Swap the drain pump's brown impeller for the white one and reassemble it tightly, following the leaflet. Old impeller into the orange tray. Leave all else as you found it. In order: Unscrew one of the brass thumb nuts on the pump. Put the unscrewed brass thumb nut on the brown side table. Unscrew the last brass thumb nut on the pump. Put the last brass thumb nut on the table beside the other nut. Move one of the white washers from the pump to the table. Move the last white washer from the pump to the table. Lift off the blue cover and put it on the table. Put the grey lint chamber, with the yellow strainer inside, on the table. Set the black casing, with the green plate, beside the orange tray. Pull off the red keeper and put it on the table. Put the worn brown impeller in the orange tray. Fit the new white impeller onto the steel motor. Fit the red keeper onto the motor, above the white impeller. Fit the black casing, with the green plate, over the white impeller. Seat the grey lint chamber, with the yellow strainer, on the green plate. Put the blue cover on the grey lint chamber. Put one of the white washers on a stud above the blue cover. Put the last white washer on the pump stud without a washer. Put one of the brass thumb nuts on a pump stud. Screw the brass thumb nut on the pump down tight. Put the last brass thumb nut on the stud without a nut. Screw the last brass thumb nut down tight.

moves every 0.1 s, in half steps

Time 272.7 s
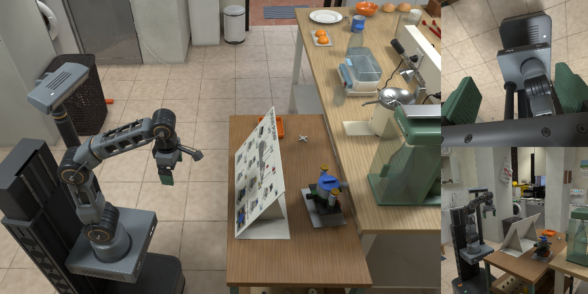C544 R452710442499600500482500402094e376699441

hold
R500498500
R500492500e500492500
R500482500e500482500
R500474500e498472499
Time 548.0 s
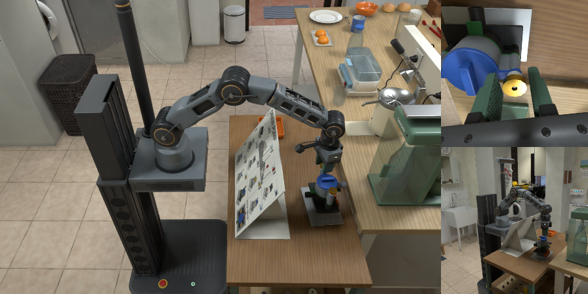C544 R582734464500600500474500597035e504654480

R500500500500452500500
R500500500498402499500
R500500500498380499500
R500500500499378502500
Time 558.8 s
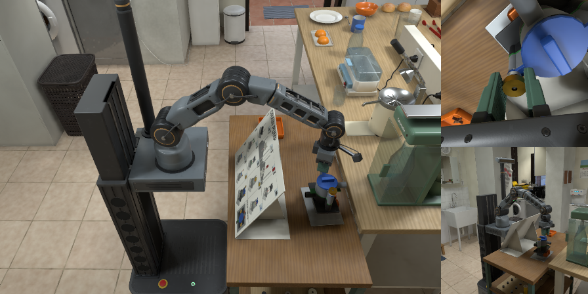C544 R582735465500600500448500414026e504654480

R500500500503622499500
R500500500503622499500
R500500500501622498500
R500500500501622498500
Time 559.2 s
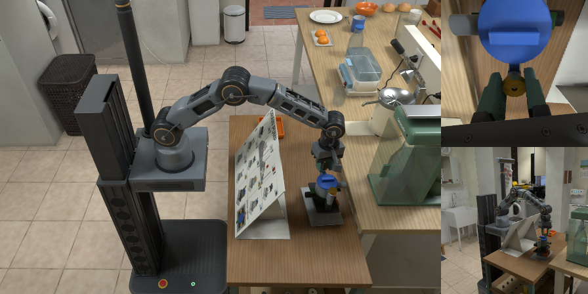C544 R582735465500600500401500487026e504654480

R500500500501622498500
R500500500501622498500
R500500500500622500500
R500500500500622500500
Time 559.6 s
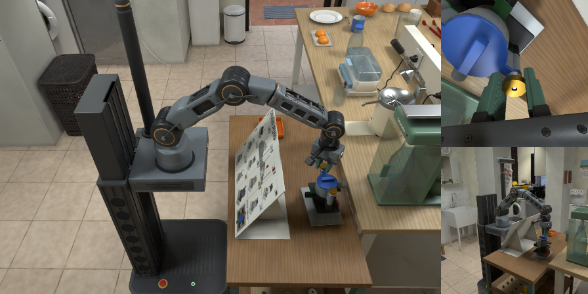C544 R582735465500600500428500569026e504654480

R500500500500614500510
R500500500501572498509
R500500500501528498500
hold
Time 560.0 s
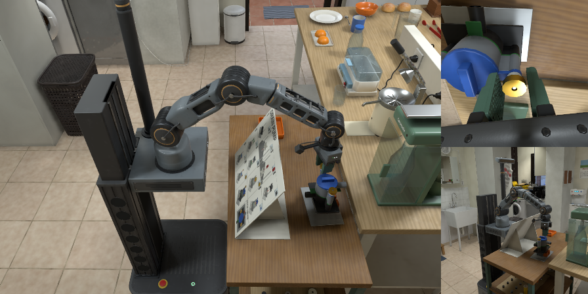C544 R582735465500600500474500597035e504654480

hold
hold
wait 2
R500500500499450502500
R500500500499400502500
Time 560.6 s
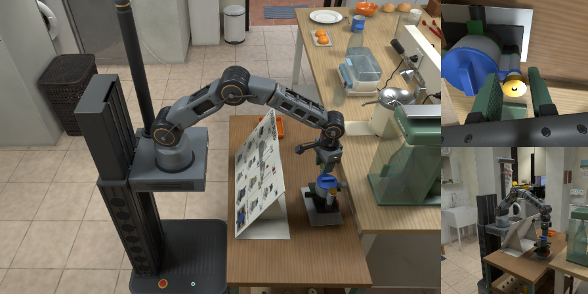C544 R582735464500600500462500593035e504654480

R500500500500378500500
R500498500500378500500
R498498499498378499500
R500500500498378499500
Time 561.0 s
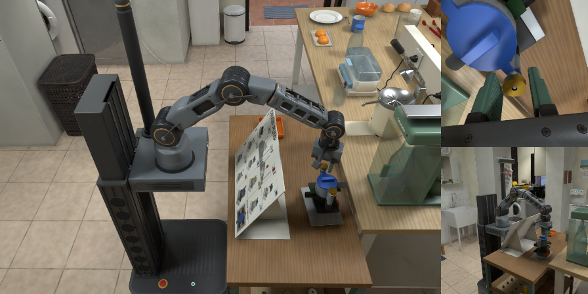C544 R582734464500600500404500529035e504654480

R500500500499378502500
R500500500499378502500
R500500500500378500500
R500500500500378500500
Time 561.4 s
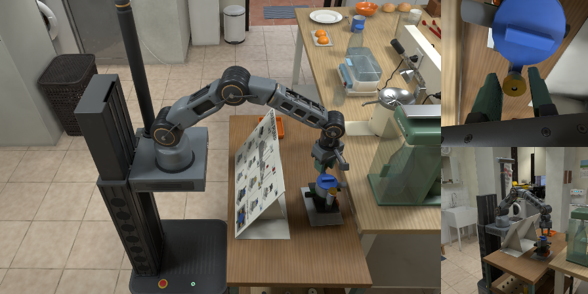C544 R582735465500600500417500444035e504654480

R500500500498378499500
R500500500498378499500
R500500500498378499500
R500500500499378502500
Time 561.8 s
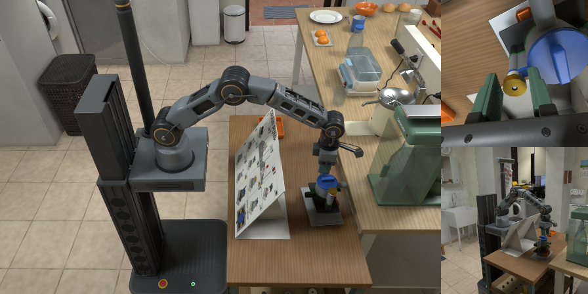C544 R582735465501600500492500400035e504654480

R500500500499378502500
R500500500500378500500
R500500500498378499500
R500500500498378499500
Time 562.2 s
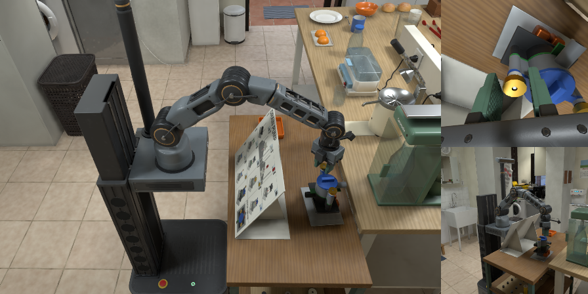C544 R582735464500600500573500432035e504654480

R500500500498378499500
R500500500500378500500
R498500499497378501500
R500500500497378501500
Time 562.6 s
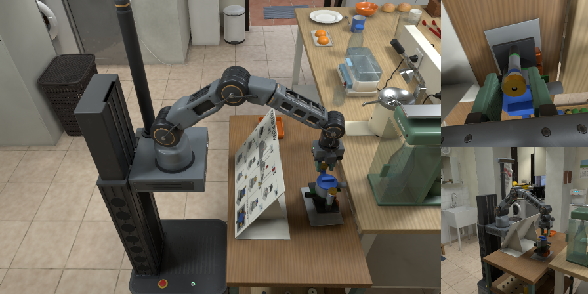C544 R582735464500600500599500514035e504654480

R500500500500378500500
R500500500500386500484
R501500498500428500500
R500498500500472500500
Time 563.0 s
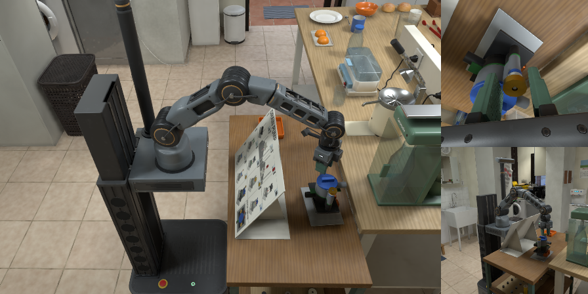C544 R582735464500600500563500578035e504654480

R500500500
hold
hold
hold
hold
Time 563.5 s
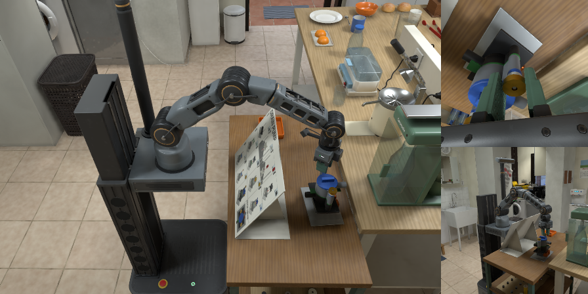C544 R582735464500600501561500579027e504654480

R500500500500546500490
R500500500500592500500
R500500500500612500500
R500500500500614500500
